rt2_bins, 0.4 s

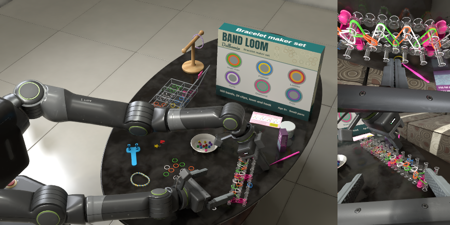R 709 308 37, 42 87 -26, 90 -43 1, 110. L 804 466 15, 53 11 -84, -21 98 0, 0. Camera 1094 -612 1123, -39 67 -63, 88 48 -3

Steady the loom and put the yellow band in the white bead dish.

0 128 128 128 128 128 128 0 127 128 137 128 128 128 248
